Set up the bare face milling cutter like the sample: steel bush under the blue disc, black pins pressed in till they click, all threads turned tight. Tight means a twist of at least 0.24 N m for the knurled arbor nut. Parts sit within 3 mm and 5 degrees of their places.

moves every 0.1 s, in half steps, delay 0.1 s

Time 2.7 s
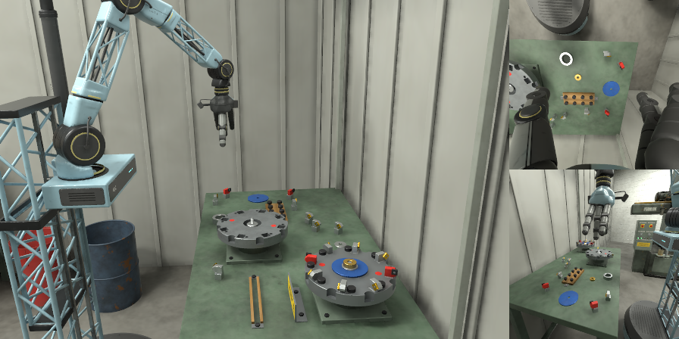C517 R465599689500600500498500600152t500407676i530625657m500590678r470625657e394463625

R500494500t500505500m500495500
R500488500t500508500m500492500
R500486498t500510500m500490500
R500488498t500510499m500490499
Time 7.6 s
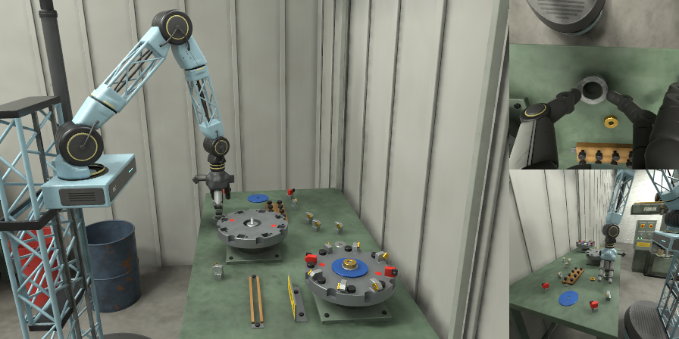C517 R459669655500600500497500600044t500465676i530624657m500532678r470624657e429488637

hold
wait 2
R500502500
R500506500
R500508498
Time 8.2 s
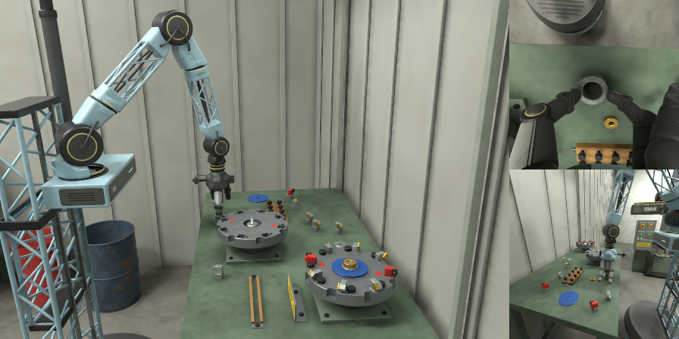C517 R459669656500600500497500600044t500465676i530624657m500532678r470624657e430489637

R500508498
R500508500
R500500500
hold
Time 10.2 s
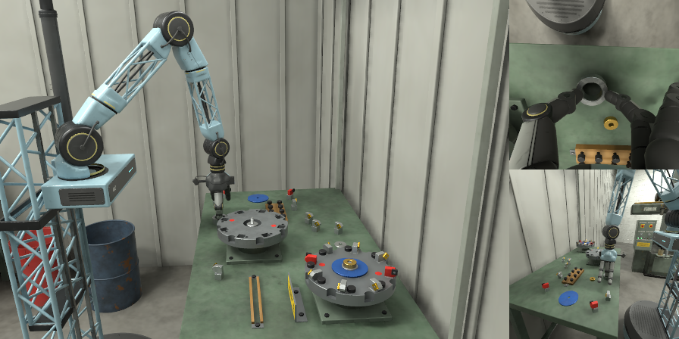C517 R460670656500600500497500600038t500468676i530624657m500529679r470624657e430490637

hold
Rm500493499
hold
Rt500501500
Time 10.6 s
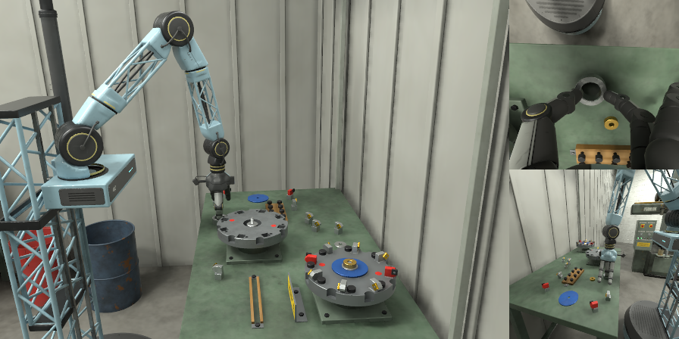C517 R460670656500600500497500600038t500466676i530624657m500527679r470624657e430490637

Rt500501500m500494500
hold
Rm500494500
Rt500502499m500493499
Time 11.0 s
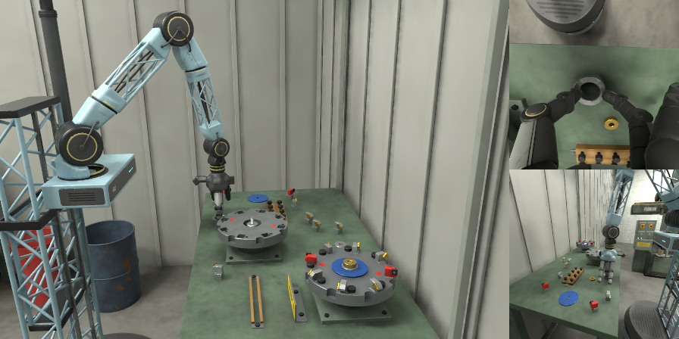C517 R460670656500600500497500600037t500464676i530624657m500524679r470624657e430490637

Rt500502499m500493499
Rt500502499m500493499
Rt500502499m500493499
Rt500501499
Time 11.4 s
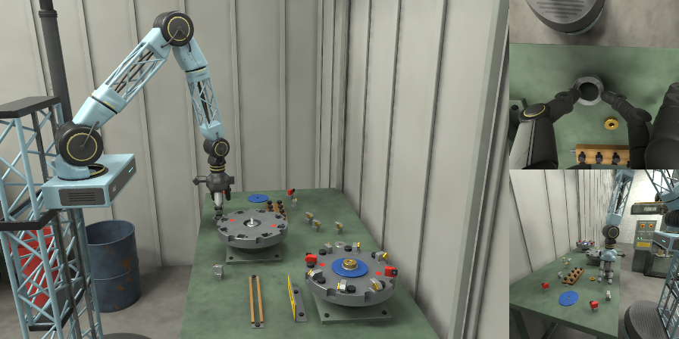C517 R460670656500600500497500600037t500462676i530624657m500522679r470624657e430490637

Rm500493499
Rt500501500
Rt500501500m500494500
Rt500501500m500494500
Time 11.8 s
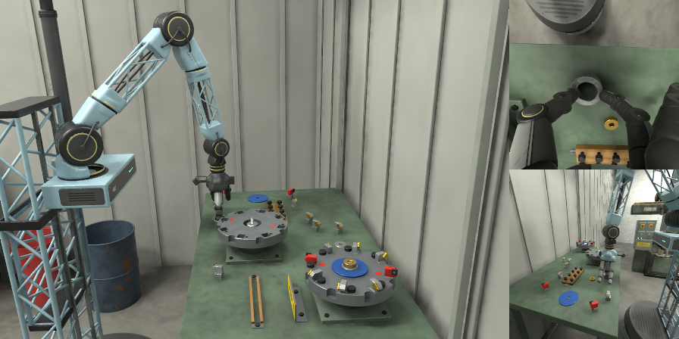C517 R460670655500600500497500600037t500459676i530624657m500519678r470624657e430490637

Rm500494499
Rt500501499m500493499
Rt500513499m500513499
R500494500t500512499m500520499
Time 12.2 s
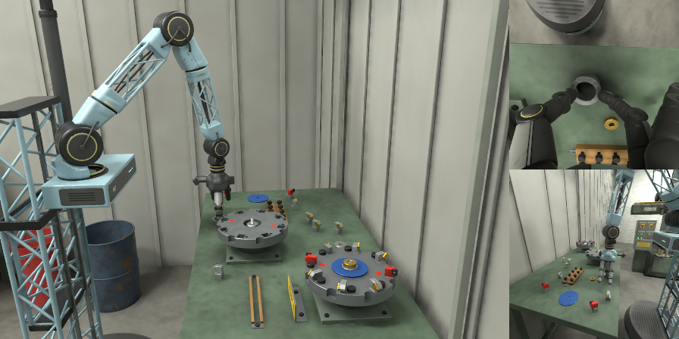C517 R460670655500600500497500600036t500456676i530624657m500516679r470624657e430490637

R498482500500496498500t500513499m500522499
R499466496500484498500t500508499m500511500
R497456492500472500500t500501500m500501500
R500458488500460502500t500497500m500496500
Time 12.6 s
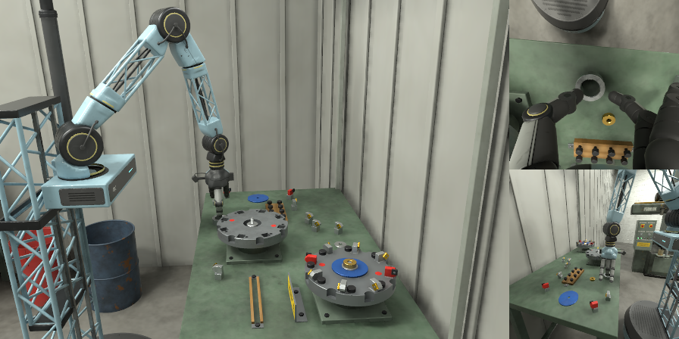C517 R459665655501600500489500599044t500469676i530624657m500536678r470624657e428487635

R500468486500454502500
R500482488500460500500
R499494492500470500500
R499504496500484500500t500499500
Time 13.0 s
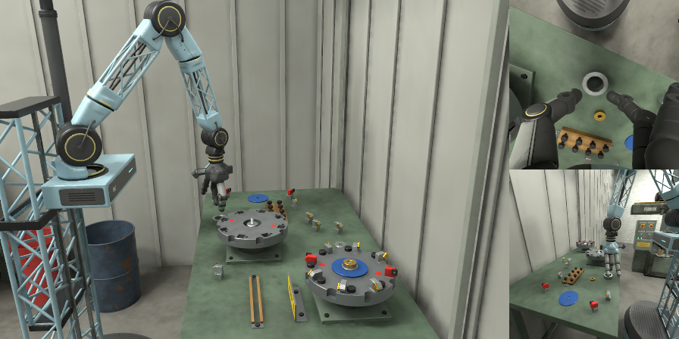C517 R459659652501600501460500592043t500466676i530624657m500533678r470624657e426481627

R500510498
hold
R500502500500500500500
hold
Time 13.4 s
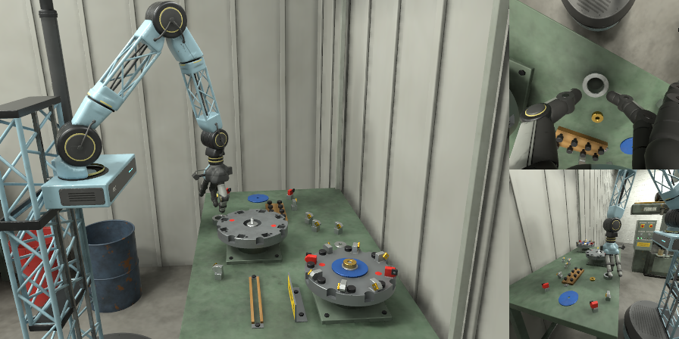C517 R459660652501600501456500590044t500466676i530624657m500533678r470624657e427482627

hold
R499504504
R499508506498500502500
R501516508
R501522508
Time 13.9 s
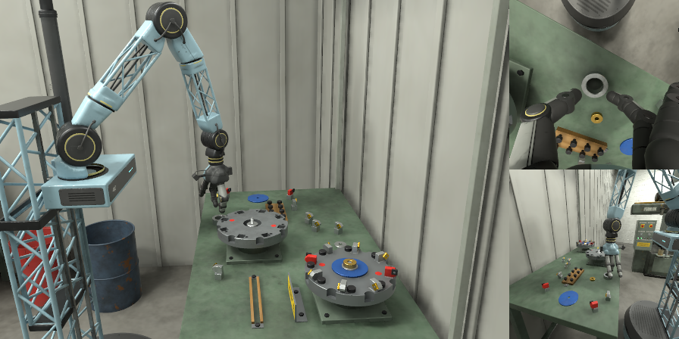C517 R459661653500600500456500590044t500465676i530624657m500533678r470624657e427483628

R499528504
R500532502
R500530500
R500522500t500501500m500499500
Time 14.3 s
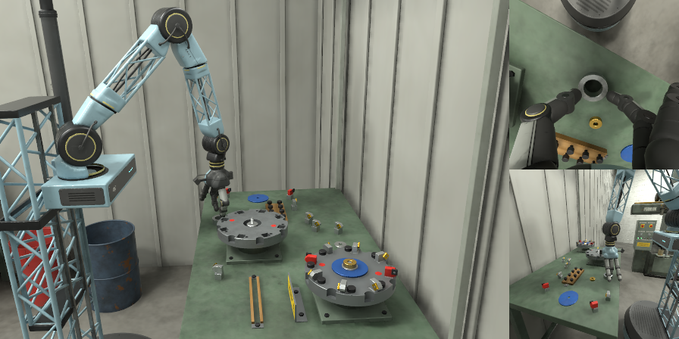C517 R459668654499600499456500590044t500465676i530624657m500533678r470624657e432489632

R500512500t500505500m500496500
hold
R500502500m500496500
Rt500505500m500496500
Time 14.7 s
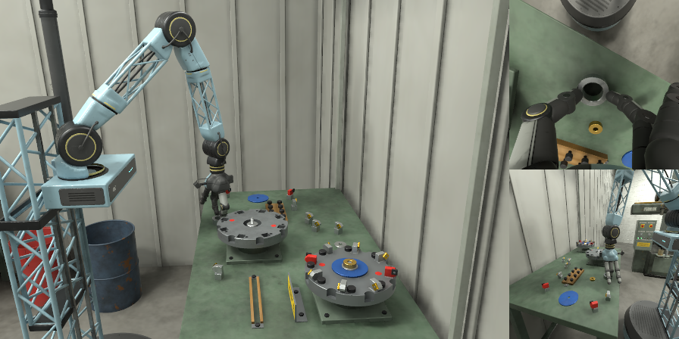C517 R459670654500600500456500590040t500468676i530624657m500531678r470624657e433490633

Rt500499500m500496500
Rm500495500
hold
Rm500495500
Rm500495500
Rm500494500
hold
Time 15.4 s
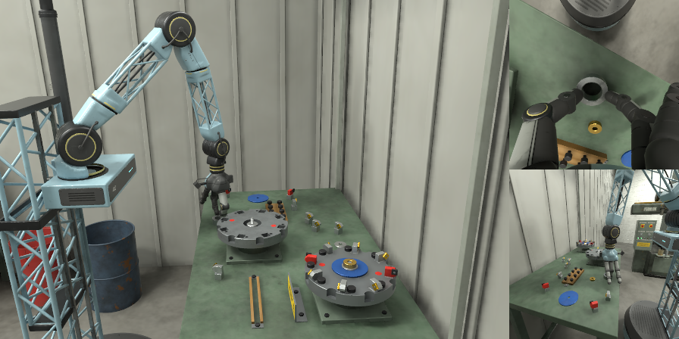C517 R459670654500600500456500590038t500468676i530624657m500529678r470624657e433490633

Rm500494500
Rm500494500
Rt500501500m500493500
Rt500501500
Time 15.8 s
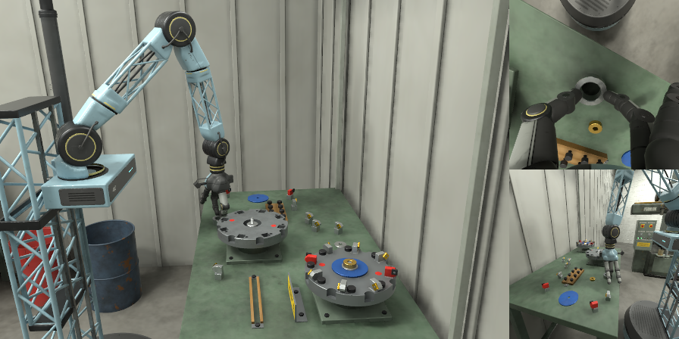C517 R459670654500600500456500590038t500466676i530624657m500527679r470624657e433490633

Rm500493499
Rm500493499
Rt500502499m500493499
Rm500493499
Rt500502499m500493499
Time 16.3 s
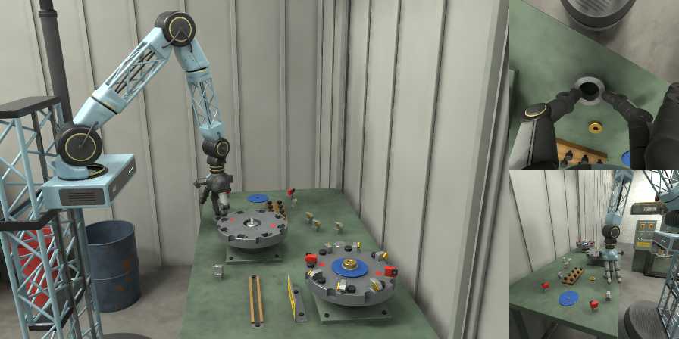C517 R459670654500600500456500590037t500463677i530624657m500524679r470624657e433490633

Rt500502499m500493499
Rt500502499
R498502498t500508499m500508499
R498492498t500506499m500514499
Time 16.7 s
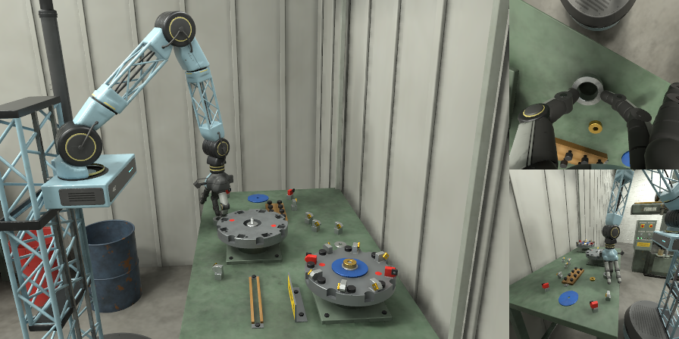C517 R459670654500600500456500590037t500461676i530624657m500521679r470624657e433490633

R500480498500498500500t500507499m500515499
R500458498500492500500m500507500
R501446494500484500500t500501500m500501500
R501456490500482500500t500499500m500498500
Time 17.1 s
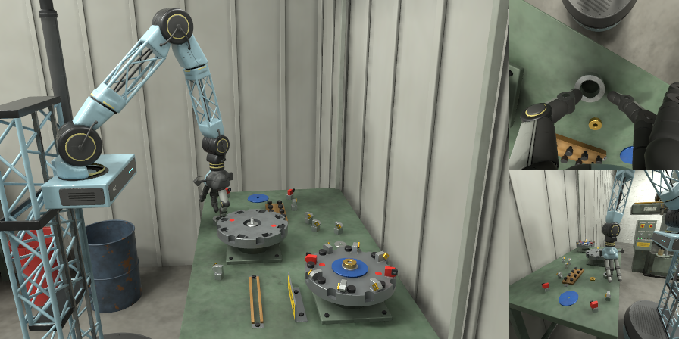C517 R459666654500600500453500588045t500467676i530624657m500535678r470624657e430486630

R503476490500484500500t500498500
R503494496500488500500
R502506498
hold
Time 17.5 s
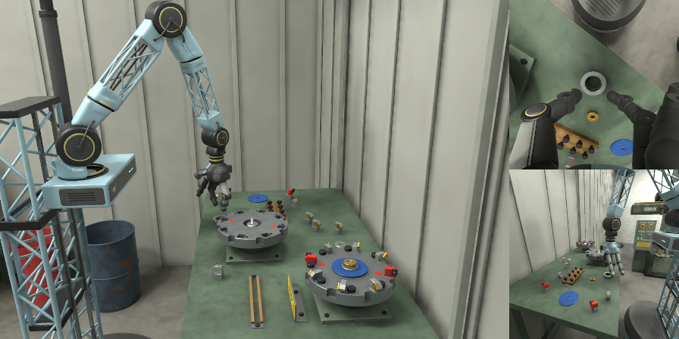C517 R460659652500600500443500582044t500466676i530624657m500533678r470624657e427482625

hold
R500500500
hold
R500502500
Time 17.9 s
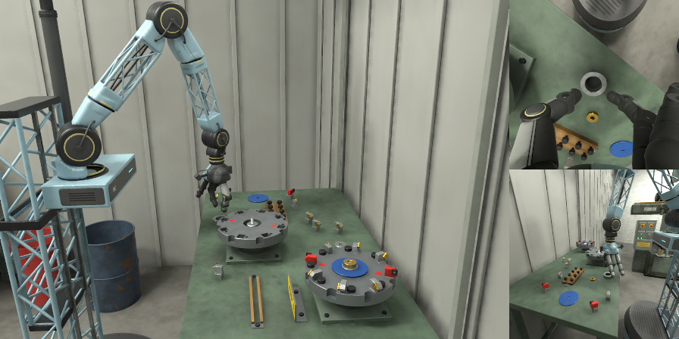C517 R460660652500600500443500582044t500465676i530624657m500533678r470624657e428482625

R500512500
R500524502
R500534502
R500536500
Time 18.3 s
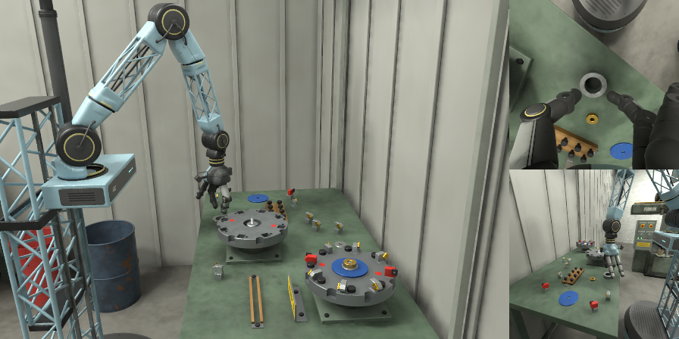C517 R460664652500600500443500582044t500465676i530624657m500533678r470624657e431486628

R498532500
R498524500t500501500m500499500
R500514500t500504500m500496500
R500508498
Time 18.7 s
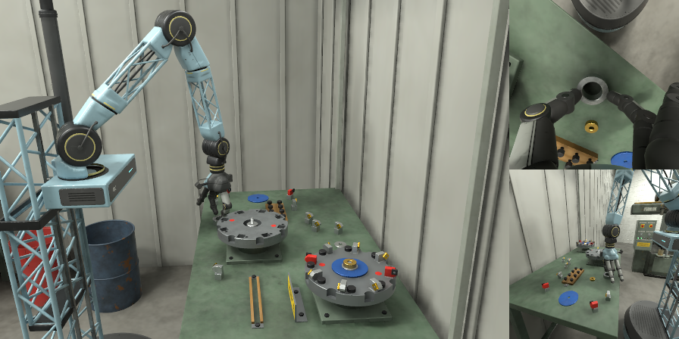C517 R460670653500600500443500582044t500465676i530624657m500533678r470624657e433489630

Rt500504500m500496500
Rt500504500m500495500
Rt500504500
Rt500499500m500495500
Rm500494500
hold
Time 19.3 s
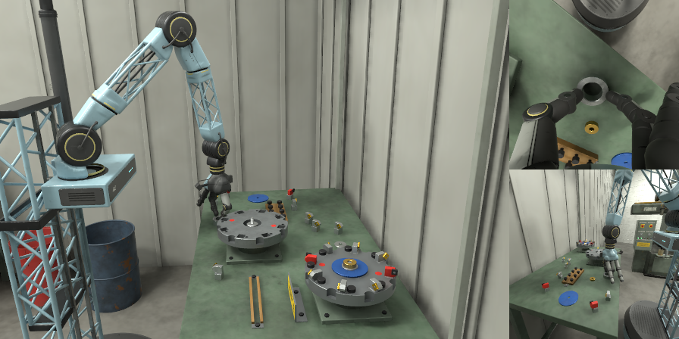C517 R460670653500600500443500582040t500468676i530624657m500531678r470624657e434490631

Rm500494500
Rm500494499
Rt500501500m500494499
Rt500501500m500494499
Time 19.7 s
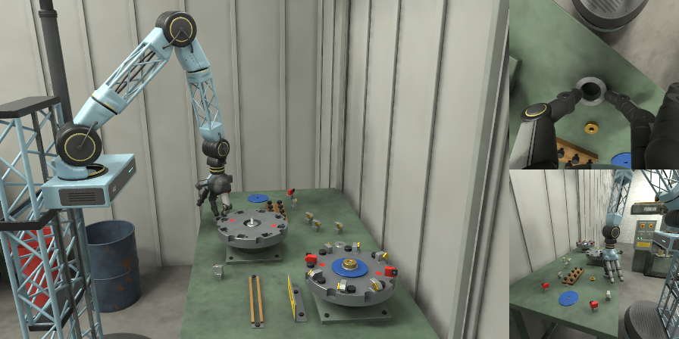C517 R460670653500600500443500582039t500465676i530624657m500528678r470624657e434490631

hold
Rt500501500m500494500
Rt500501500
Rt500501500m500494500
Rm500493499
Rm500493499
Rt500502499m500493499
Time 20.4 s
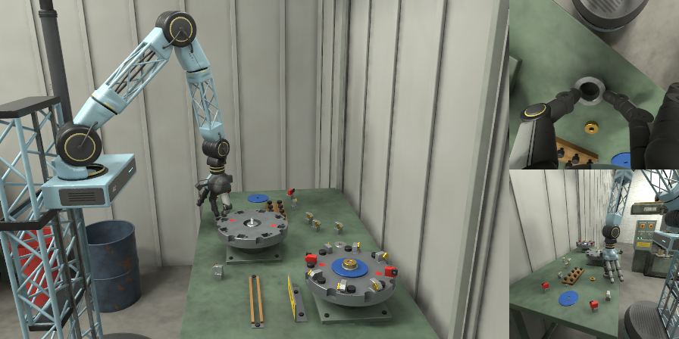C517 R460670653500600500443500582039t500463676i530624657m500525679r470624657e434490631

Rt500502499m500493499
Rt500502499m500493499
Rt500501499m500493499
R498502500t500507499m500508499
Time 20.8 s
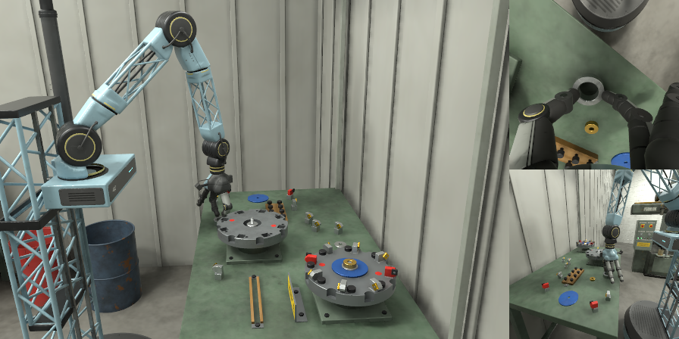C517 R460670653500600500443500582039t500461676i530624657m500523679r470624657e434490631

R498492500t500506500m500512499
R500478498t500507500m500514499
R501458494t500505500m500507500
R503448492500502500500t500501500m500501500
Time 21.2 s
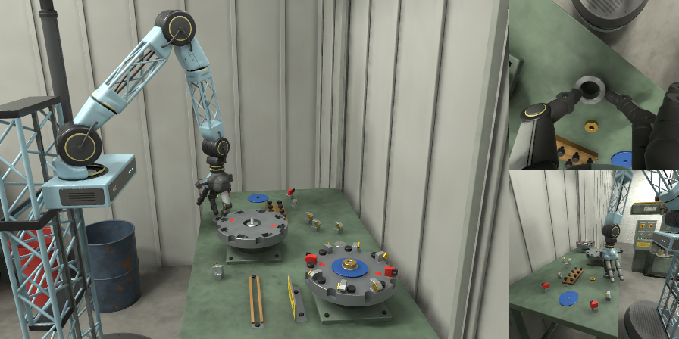C517 R460668653500600500443500582044t500466676i530624657m500533678r470624657e433488630

R503456494t500499500m500498500e475470474
R505474495t500498500e486484484
R503494496e499496494
R502506498m500499500e506506503
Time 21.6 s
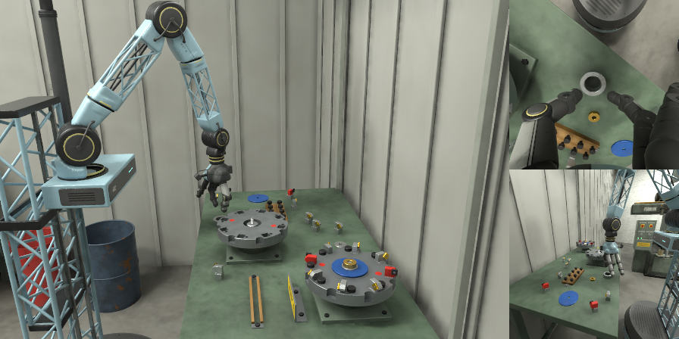C517 R460659651501600500443500582044t500467676i530624657m500534678r470624657e428482624

R500508500e505506505
Re502502502
hold
hold
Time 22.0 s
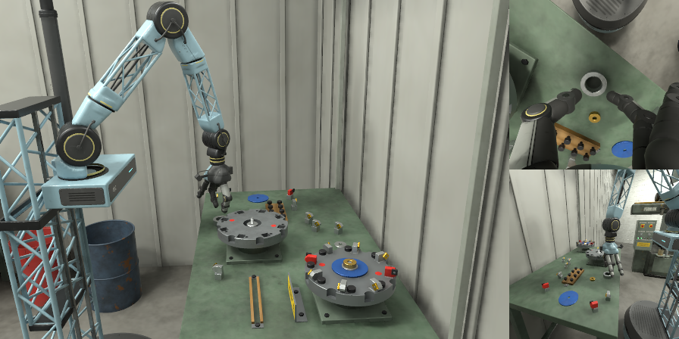C517 R460660651500600500443500582044t500466676i530624657m500533678r470624657e428482624

R500512500
R500524502500502502500
R502534502
R502536500
